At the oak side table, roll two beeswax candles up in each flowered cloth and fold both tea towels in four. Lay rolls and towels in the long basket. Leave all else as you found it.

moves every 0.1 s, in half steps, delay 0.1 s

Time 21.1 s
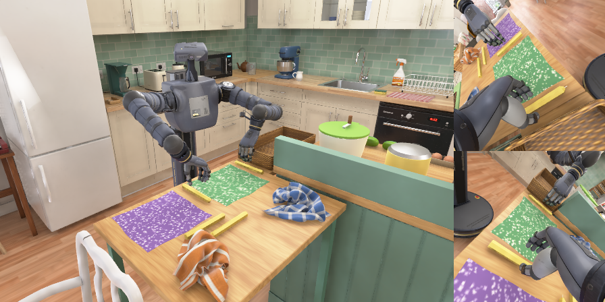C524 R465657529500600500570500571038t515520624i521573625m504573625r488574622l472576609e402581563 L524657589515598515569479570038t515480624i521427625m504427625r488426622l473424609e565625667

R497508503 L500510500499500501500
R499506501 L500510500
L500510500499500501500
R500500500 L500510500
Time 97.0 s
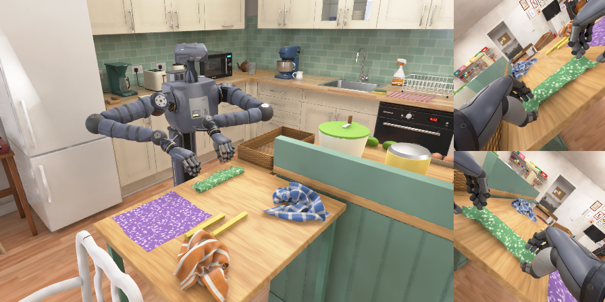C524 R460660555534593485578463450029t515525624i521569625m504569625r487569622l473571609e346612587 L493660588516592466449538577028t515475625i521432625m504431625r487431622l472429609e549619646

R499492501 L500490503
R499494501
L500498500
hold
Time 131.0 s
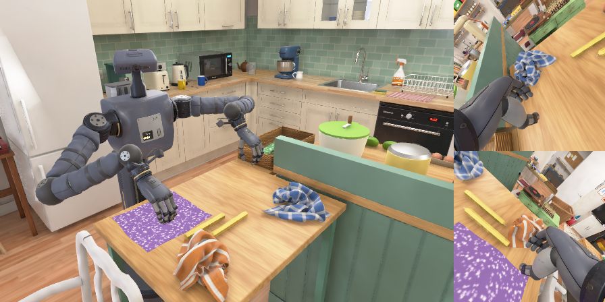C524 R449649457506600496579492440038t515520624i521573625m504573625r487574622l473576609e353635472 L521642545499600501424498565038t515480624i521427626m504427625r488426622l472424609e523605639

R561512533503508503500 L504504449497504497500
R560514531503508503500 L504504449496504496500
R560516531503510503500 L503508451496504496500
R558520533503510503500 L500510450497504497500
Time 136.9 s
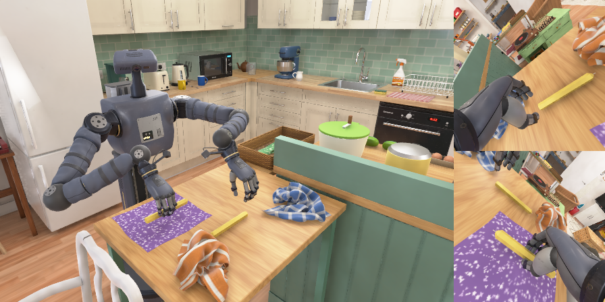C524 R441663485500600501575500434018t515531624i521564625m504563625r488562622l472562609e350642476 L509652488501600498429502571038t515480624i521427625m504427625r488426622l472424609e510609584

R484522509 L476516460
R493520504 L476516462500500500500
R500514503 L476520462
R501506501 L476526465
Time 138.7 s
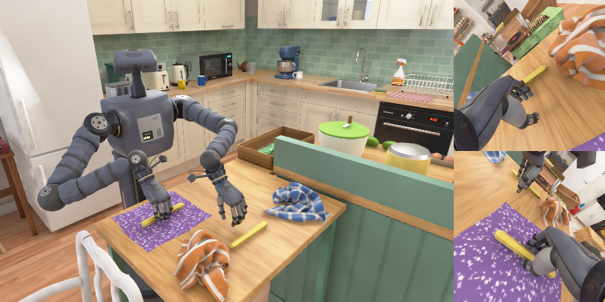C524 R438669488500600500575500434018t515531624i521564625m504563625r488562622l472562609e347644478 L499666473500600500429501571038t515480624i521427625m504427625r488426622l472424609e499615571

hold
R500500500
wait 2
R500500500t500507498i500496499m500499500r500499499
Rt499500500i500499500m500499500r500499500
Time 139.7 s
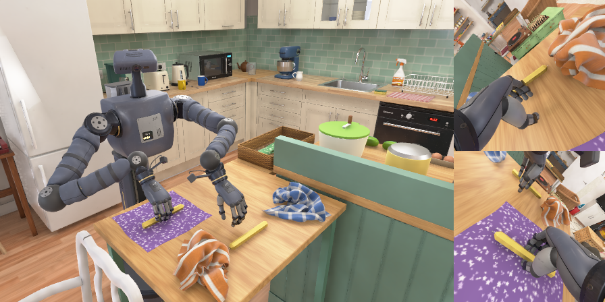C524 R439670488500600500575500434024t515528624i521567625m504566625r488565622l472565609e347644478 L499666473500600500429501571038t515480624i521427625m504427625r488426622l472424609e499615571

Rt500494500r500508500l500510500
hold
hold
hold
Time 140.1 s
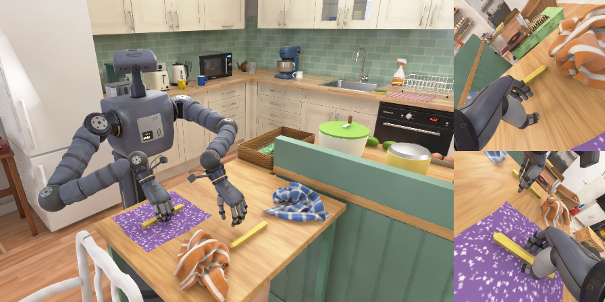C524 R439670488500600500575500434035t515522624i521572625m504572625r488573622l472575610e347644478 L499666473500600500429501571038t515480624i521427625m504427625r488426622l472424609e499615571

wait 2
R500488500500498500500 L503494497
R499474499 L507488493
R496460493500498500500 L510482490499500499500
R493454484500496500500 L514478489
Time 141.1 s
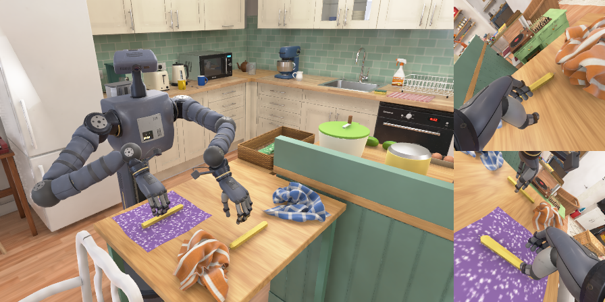C524 R435658480500600500578500438035t515522624i521572625m504572625r488573622l472575610e340636475 L504660469502600499429502570038t515480624i521427625m504427625r488426622l472424609e496612568

R476490448500494500500 L523492481
R476492448500496500500 L525498480
R475494450500494500500 L525502480501500501500
R473494448500494500500 L523506478
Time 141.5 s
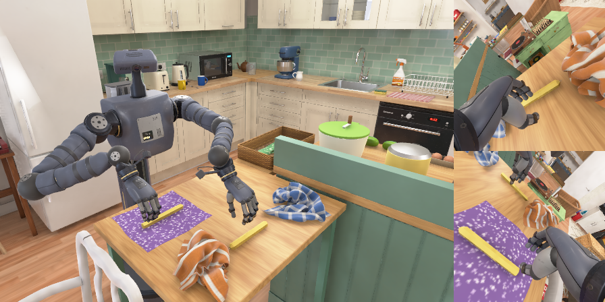C524 R429656468500600500581500442035t515522624i521572625m504572625r488573622l472575610e331629477 L510658464502600498429503570038t515480624i521427625m504427625r488426622l472424609e490611563

R473496448501496499500 L523508478501502501500
R473496448501496499500 L523510481501502501500
R473496448501496499500 L519514485501502501500
R475496453503498497500 L512514492
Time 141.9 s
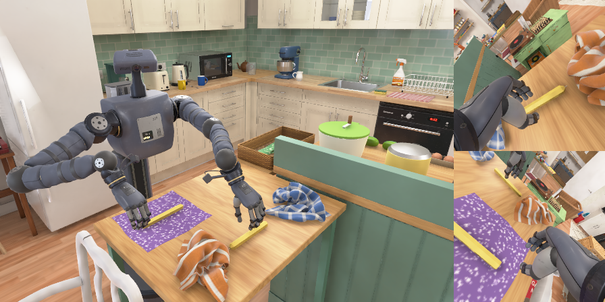C524 R424655458500600501583500444035t515522624i521572625m504572625r488573622l472575610e325625478 L514660460500600499430501571038t515480624i521427625m504427625r488426622l472424609e482610558

R484498471
hold
hold
L501500501
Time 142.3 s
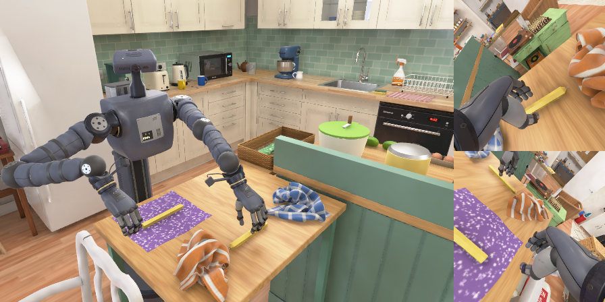C524 R420655452502600502584500445035t515522624i521572625m504572625r488573622l472575610e321621479 L515662459500600500430500572038t515480624i521427625m504427625r488426622l472424609e474609554

hold
hold
L501502499497500497500
L503508500493500493500
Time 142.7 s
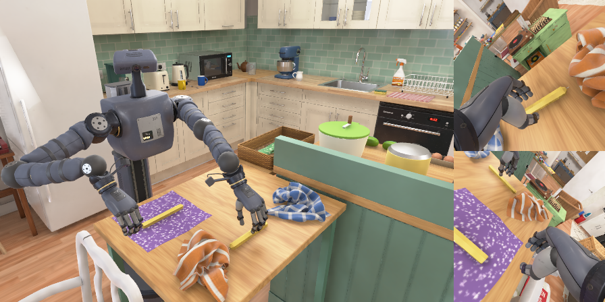C524 R420655452502600502584500445035t515522624i521572625m504572625r488573622l472575610e321621479 L515662459500600500430501572038t515480624i521427625m504427625r488426622l472424609e476610555

L503516503490500490500
L501522501489502491500
L497522500492502494500
L497520500496502496500
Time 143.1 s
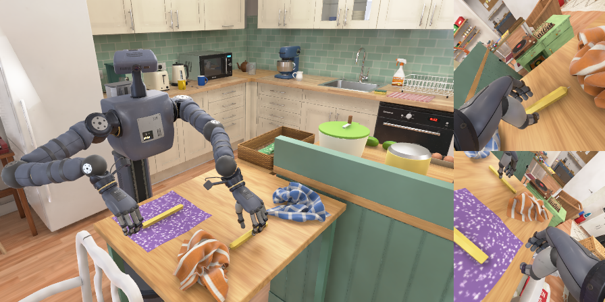C524 R420655452501600502584500445035t515522624i521572625m504572625r488573622l472575610e321621479 L516665459507600493431510572038t515480624i521427625m504427625r488426622l472424609e485614560

L500518500
L500516500
L500512500
L501508501
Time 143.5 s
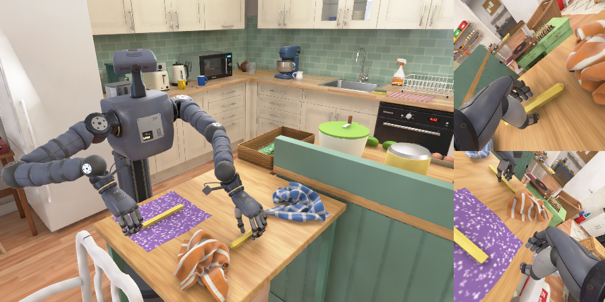C524 R420655452501600502584500445035t515522624i521572625m504572625r488573622l472575610e321621479 L516669458508599491432512572038t515480624i521427625m504427625r488426622l472424609e486617561

hold
hold
hold
Lt500492500i500508500m500509500r500509500l500509500
Lt500488500i500512500m500512500r500513500l500512500
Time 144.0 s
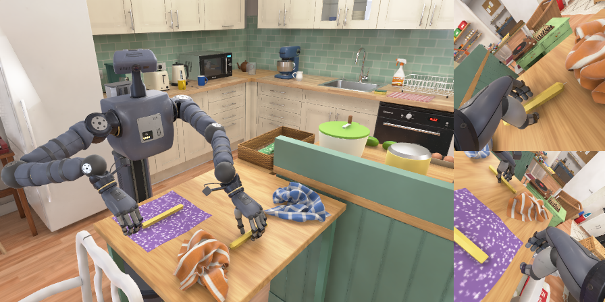C524 R420655452502600502584500445035t515522624i521572625m504572625r488573622l472575610e321621479 L516670459508599491432512572038t515479624i521427625m504427625r488426622l472424609e486617561

Lt500488500i500512500m500513500r500513500l500512500
L501504499i500506500m500506500r500506499l500505500
Lt500497499i500501499m500501499r500504499l500505500
Lt501490497i500503498m500502498r500502499
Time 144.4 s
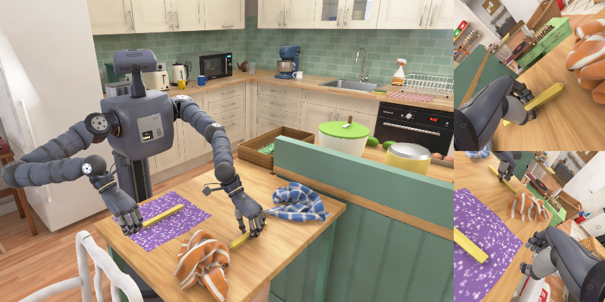C524 R420655452502600502584500445035t515522624i521572625m504572625r488573622l472575610e321621479 L516670458508599491432512572020t515472625i521437626m504437627r488439622l472437609e485617561

Lt502483494i500507497m500504497
Lt502482494
Li499509498m500506498l500501500
hold
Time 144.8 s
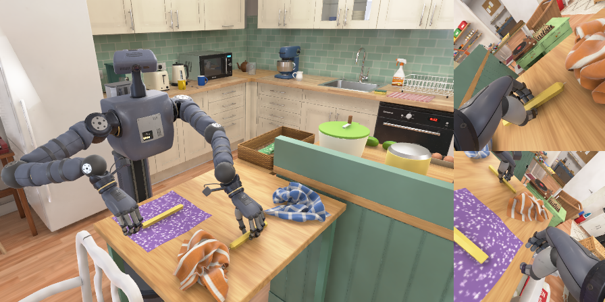C524 R420655452502600502584500445035t515522624i521572625m504572625r488573622l472575610e321621479 L516670458509599491432512572018t515470624i521437625m504437625r487438622l472440609e485617561

Lt501485496
Lr500503499
hold
L500496503e506490503
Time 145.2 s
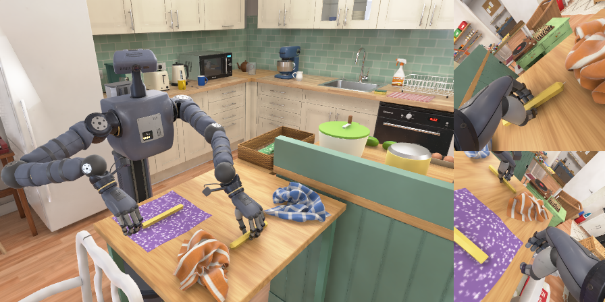C524 R420655452502600502584500445035t515522624i521572625m504572625r488573622l472575610e321621479 L516670458509599491432512572018t515469624i521437625m504437626r487438622l472441609e485617561

L500484506
R500500500 L493472510
L481464518500500503500
L471464525
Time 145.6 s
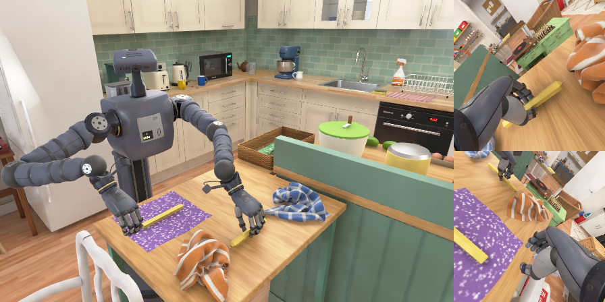C524 R420655452501600502584500445035t515522624i521572625m504572625r488573622l472575610e321621479 L514666460508599491432512572017t515469624i520437626m504437626r487439622l472441609e491614564

L462474530501498501500
L455486531503498503500
L452490531504500504500e522492518
L452492531e519490515
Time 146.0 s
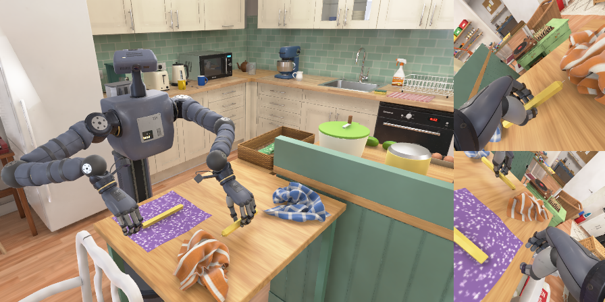C524 R420655452501600502584500445035t515522624i521572625m504572625r488573622l472575610e321621479 L506661467507599492431510572017t515469624i520437626m504437626r487439622l472441609e497612569

L451494530503498503500e515492516
L451494530503498503500
L451494527506500503500
L450496525
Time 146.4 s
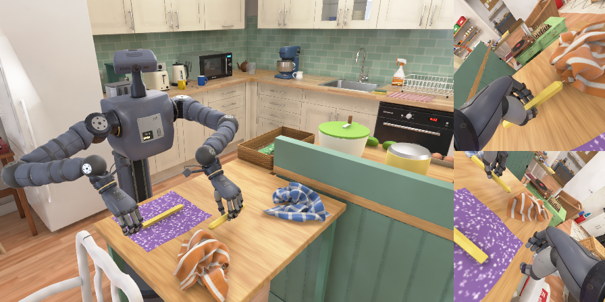C524 R420655452501600502584500445035t515522624i521572625m504572625r488573622l472575610e321621479 L496660473505600494430508571017t515469624i520437626m504437626r487439622l472441609e500611572

L448498524503500503500t499485496i500510497
L448500521503500503500
L446500515503500503500
L443500507503500503500e485498484
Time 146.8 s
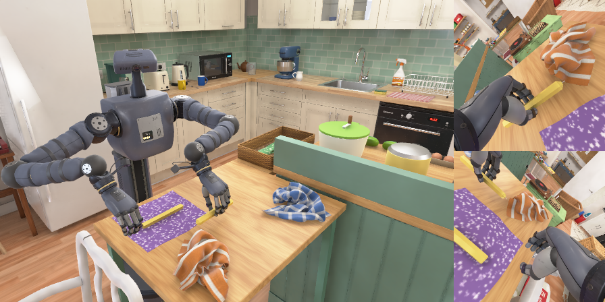C524 R420655452501600502584500445035t515522624i521572625m504572625r488573622l472575610e321621479 L485659478504600496430505571017t515469624i521437626m504437626r487439622l472441609e500612572

L443500501503500503500e481494480
Re499494499 L442500497503500503500e477496481
L444502495503500503500
L444502495503500503500
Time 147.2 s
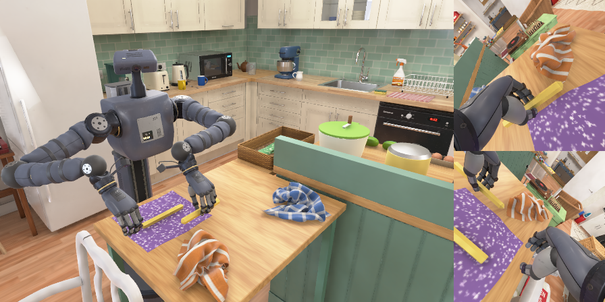C524 R420655452501600502584500445035t515522624i521572625m504572625r488573622l472575610e321621479 L472660479502600498430503571017t515469624i521437626m504437626r487439622l472441609e496611568

L442502494
L444502493501500501500
L444504495
L445506500
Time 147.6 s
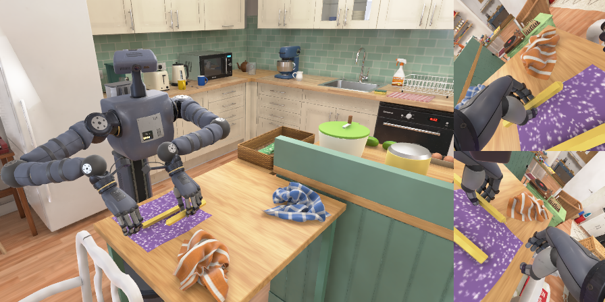C524 R420655452501600502584500445035t515522624i521572625m504572625r488573622l472575610e321621479 L459660478500600499430500571017t515469624i521437626m504437626r487439622l472441609e489612563

L447510506501500501500
L456520509e481506488
L470530509
L484532507
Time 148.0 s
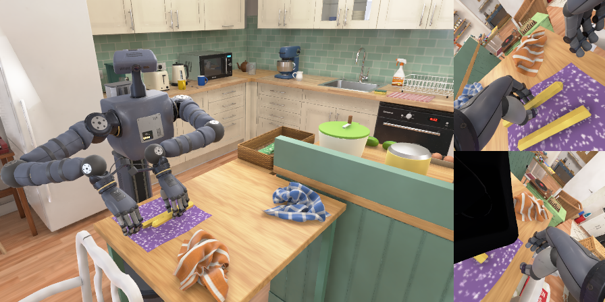C524 R420655452501600502584500445035t515522624i521572625m504572625r488573622l472575610e321621479 L448663479499600500430499571017t515469624i521437626m504437626r487439622l472441609e484614559

L494528503
L500518500
L500508500
hold
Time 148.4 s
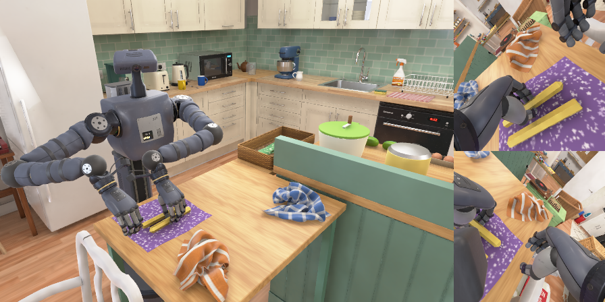C524 R420655452501600502584500445035t515522624i521572625m504572625r488573622l472575610e321621479 L446669480499600500430499571017t515469624i521437626m504437626r487439622l472441609e482617559

hold
hold
L500500500499502499500
L500500503499504499500
L500500503500506500500
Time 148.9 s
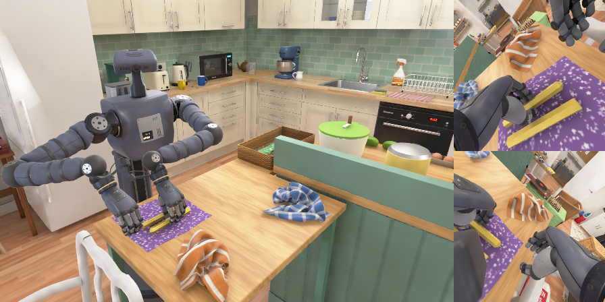C524 R420655452502600502584500445035t515522624i521572625m504572625r488573622l472575610e321621479 L446669480500600500431500572017t515469624i521437626m504437626r487439622l472441609e483617559

Lt498485495
L501500501501502499500
hold
hold
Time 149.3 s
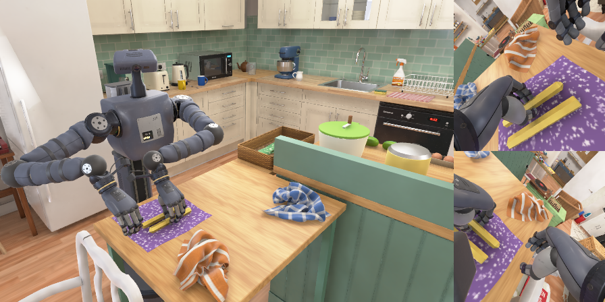C524 R420655452501600502584500445035t515522624i521572625m504572625r488573622l472575610e321621479 L446669480500600500433500574017t514469624i521437626m504437626r487439622l472441609e483617559

L500502500t499489497i500508498m501505498r501502500
Lt500496499i500503499m500502499r500501500
L500500500t500501500i500499500m500499500r500499500l500499500
Lt500502500i500497500m500497500r500497500l500497500
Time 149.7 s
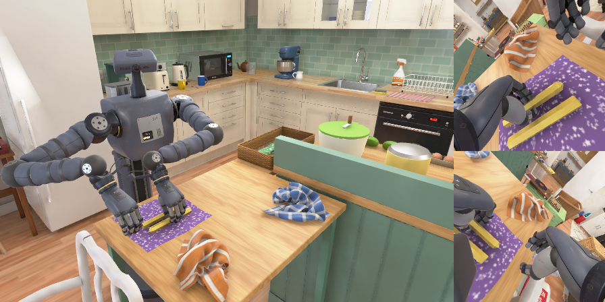C524 R420655452501600502584500445035t515522624i521572625m504572625r488573622l472575610e321621479 L446670480500600500432500574019t514470624i521437626m504437625r487439622l472441609e483617559

Lt500503500i500496500m500496500r500496500l500496500
Lt500504500i500496500m500495500r500495500l500495500
Lt500504500i500495500m500495500r500493500l500491500
Lt501503500i500497500l500491500
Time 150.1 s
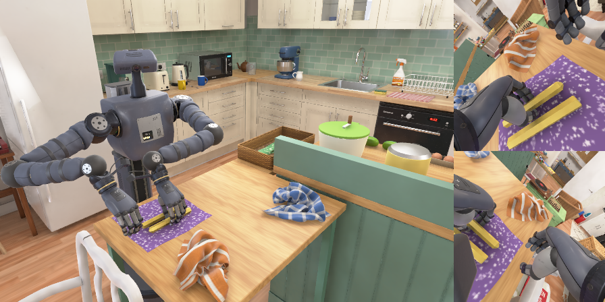C524 R420655452501600502584500445035t515522624i521572625m504572625r488573622l472575610e321621479 L446670480500600500432500574026t514474624i521433626m504433626r487435622l472437609e483617559

hold
hold
hold
hold
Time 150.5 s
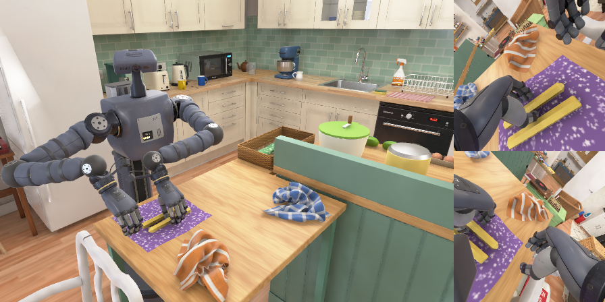C524 R420655452501600502584500445035t515522624i521572625m504572625r488573622l472575610e321621479 L446670480500600500433500574032t515476624i521430626m504430626r487429622l472428609e483617559

hold
L501498499504500504500
L503498497508498509500
L502496496514496515500
L502494493519496520500
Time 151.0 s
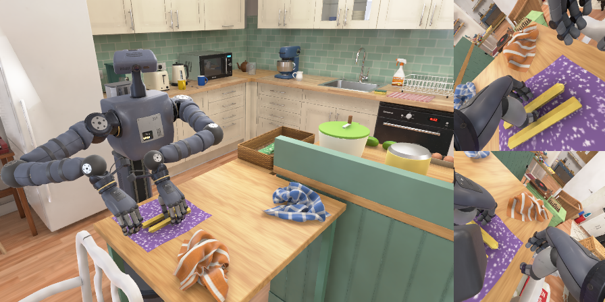C524 R420655452501600502584500445035t515522624i521572625m504572625r488573622l472575610e321621479 L446669480496600505432493573032t515477624i521430626m504430626r487429622l472428609e482617559

L503494494521498522500
L502496496521498522500e487492493
L502496496521498522500e486484491
L502494496519498520500e485480490
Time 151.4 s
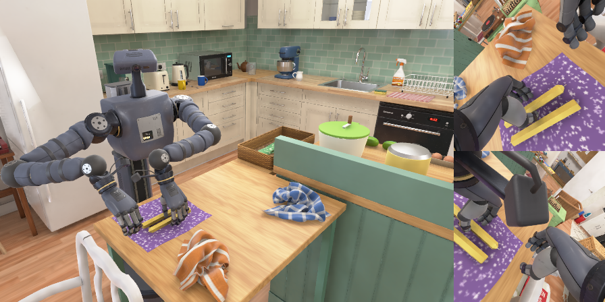C524 R420655452502600502584500445035t515522624i521572625m504572625r488573622l472575610e321620479 L446668479479596521433470568032t515477624i521430626m504430626r487429622l472428609e479616557

L500494500516498517500
L497496503514498515500
L494498505e496496498
L493500510503500503500e503490497
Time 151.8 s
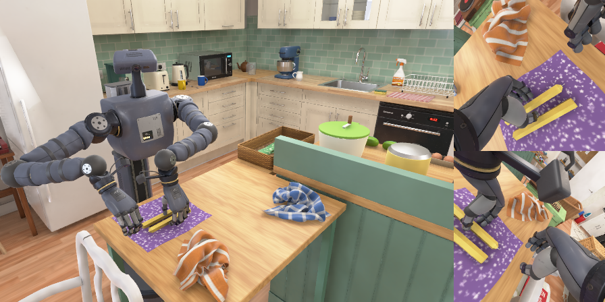C524 R420655452501600502584500445035t515522624i521572625m504572625r488573622l472575610e321621479 L445667479468589531437455563032t515477624i521430626m504430626r487429622l472428609e476614555

L490500512e508490503
L488500511e506490500
L490500510
L493500510
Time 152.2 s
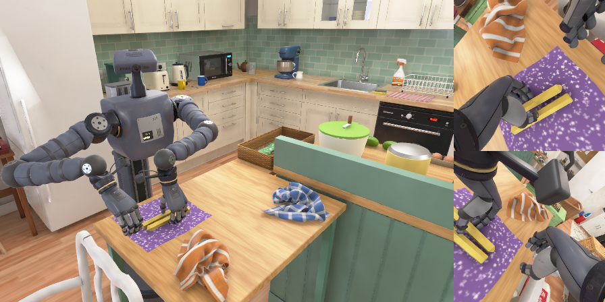C524 R420655452502600502584500445035t515522624i521572625m504572625r488573622l472575610e321621479 L442667482467589532437454563032t515477624i521430626m504430626r487429622l472428609e478612556

L494500508
L494500505
hold
hold
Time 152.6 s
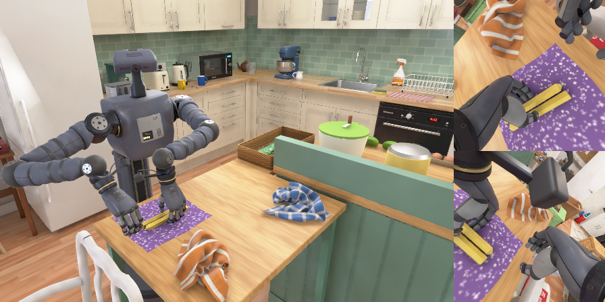C524 R420655452501600502584500445035t515522624i521572625m504572625r488573622l472575610e321621479 L441667483467589532437454563032t515477624i521430626m504430626r487429622l472428609e479612556

hold
Rt500499500m500501500r500501500 L504492499499500499500t500503500i500497500m500497500r500497500l500496500
L510484496497502494500
L520478495493502490500
L527478497489504488500
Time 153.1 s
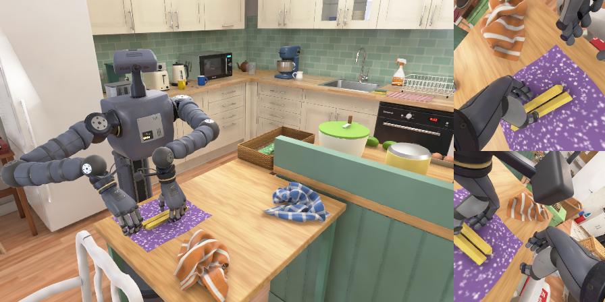C524 R420655452501600502584500445036t515521624i521572625m504573625r488574622l472575610e321621479 L443665483470590531437457564037t515479624i521427626m504427626r487427622l472424609e479610556

L535484502486506488500
R501500501 L539490510483508488500
R508502503 L539496515482510487500
R518504505503498500500 L538498517483510488500
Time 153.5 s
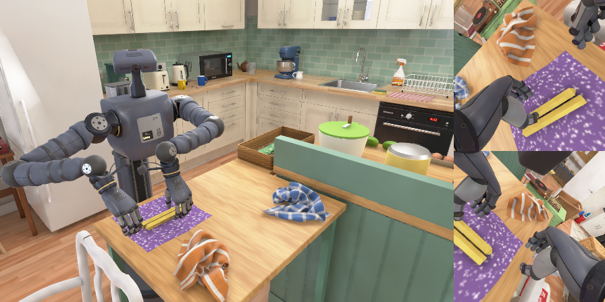C524 R420655452502600502584500445036t515521624i521572625m504573625r488574622l472575610e322621479 L451662483480596521437471572038t515479624i521427626m504427626r487426622l472424609e488608561

R528508504 L538498517485508490500
R534514507501500499500 L539498515483508488500e543488537
R537518510501500499500 L539500515482510490500e541490538
R535518511501500499500 L538502514483508491500e537500536
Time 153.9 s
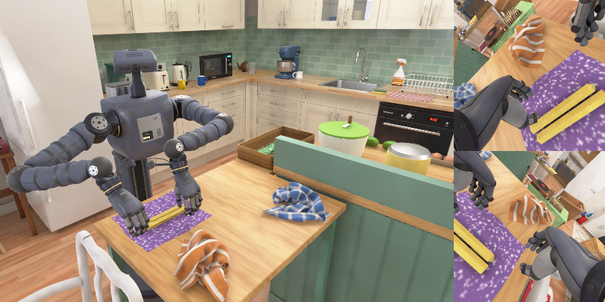C524 R427658453502600504584500446036t515521624i521572625m504573625r488574622l472575610e329627477 L460662486490599509440486579038t515479624i521427626m504427626r487426622l472424609e498607569

R534518515 L536512512485508492500
R532520517 L532518511486508494500
R531520515 L522524506490506495500
R526524514499500499500 L511530503494502497500
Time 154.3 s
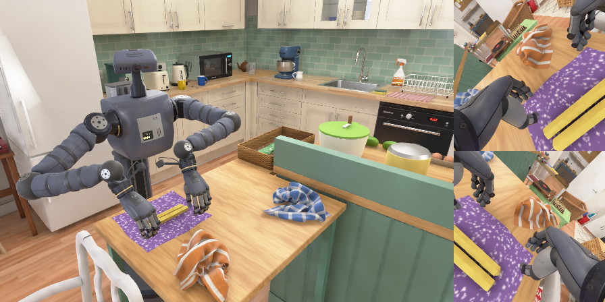C524 R435662456503600504584500446036t515521624i521572625m504573625r488574622l472575610e336633476 L468665488495600498445499583038t515479624i521427626m504427626r487426622l472424609e504610576

R515530510 L504526502
R504530504 L499518501
R500524500 L497510500
R500518500
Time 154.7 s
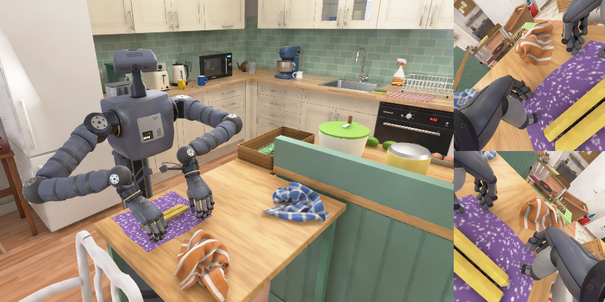C524 R437668457503600504584499446036t515521624i521572625m504573625r488574622l472575610e337636477 L469670488496600497445500583038t515479624i521427626m504427626r487426622l472424609e504612576

R501510501
hold
hold
hold
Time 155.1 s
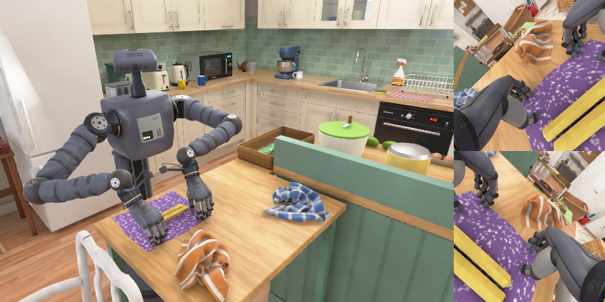C524 R438670458503600504584499446036t515521624i521572625m504573625r488574622l472575610e337636477 L469670488496600497445500583038t515479624i521427626m504427626r487426622l472424609e504612576

L500500500
R500504500 L500504500
R500506500 L500508500
R500508500 L500508500
R500508500 L499508501
L499510501
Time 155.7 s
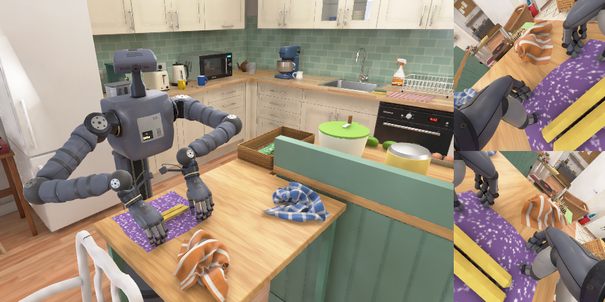C524 R438671458504600503584499446036t515521624i521572625m504573625r488574622l472575610e336637477 L469670488496600496445501583038t515479624i521427626m504427625r487426622l472424609e504613576

L500510500
R500508500
Rt500499501
R500510500m499501501 Lt500501501
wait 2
Lt501502500
Rt501498500 L500510500
hold
Rt501498500m500501501 Lt501502500
hold
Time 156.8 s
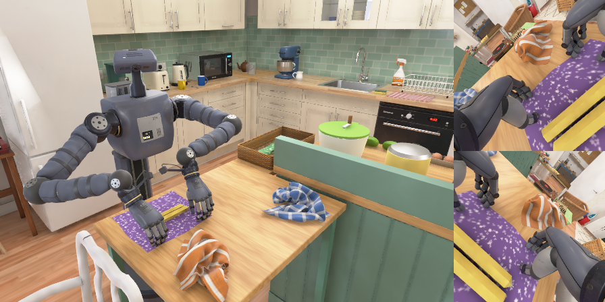C524 R438671458504600503584499446036t514521624i521572625m504572625r488574622l472575610e337637477 L469670488496600496445501584038t515479624i521427626m504427625r487426622l472424609e504613576

R497510500t501504500i500495500m500495500r500495500l500496500 Lt500496500i500506499m500505500r500506500l500505500
R496510501 L498508504
R496510501t500504500i500495500m500495500r500495500l500495500 L497510506i500505500r500506500l500505500
R497510503t501504500i500495500m500495500r500495500l500495500 Lt500496500i500503500m500504500r500506500l500505500
R497510503t501504500i500495500m500495500r500495500l500495500 L500510503i500504500m500504500r500506500l500505500
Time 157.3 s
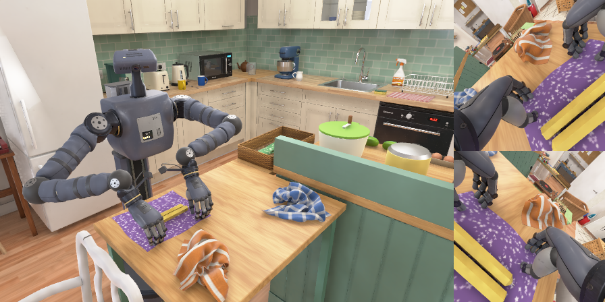C524 R437671458504600503584499446027t514525624i521566626m504567625r488567622l472569610e336637477 L468670488496600496445501584028t514476624i521433625m504432625r487434622l472430609e504613576

R496510501t501504500i500494500m500495500r500495500l500494500 L498510504t501496500i500504500m500504500r500506499l500505500
R496510501t501504500i500494500m500496500r500495500l501494500 L497510503t501496500i500504500m500504500r500506499l500506500
R496508501t501504500i500494499m500496500r500495500l501494500 L497510503t501496500i500504500m500504500r500506500l500506500
R496508501t501504500i499494499m500496500r500495500l500494500 L498510504t501496500i500504500m500504500l501506500
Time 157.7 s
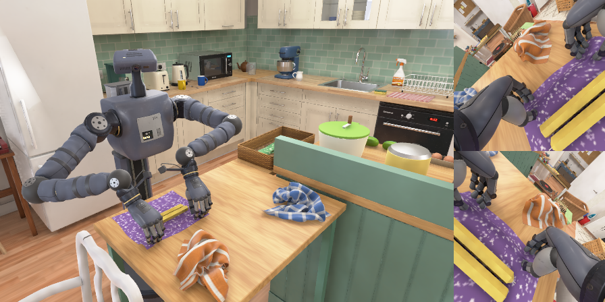C524 R436671459503600503584499446016t514529624i522560626m504561625r488561622l473562610e335636477 L467670489496600496445501584019t514471624i521438625m504437625r487442621l472438609e504613576

R496508501t501504500i499494499m500496500r500494500l500494500 L498510504t501496500i500504500m500504500r500505500l501506500
R497510503t501504500i500496500m500496500r500494500l500494500 L498510504t501496500i500504500m500504500r500506500l500506500
R497510503t501504500i500497500m500496500r500494500l500494500 L498510504t501496500i500505500m500504500r500506500l500505500
R497508503t501504500i500497500m500496500r500494500l500494500 L498510504t501496500i500505500m500504500r500506500l500505500
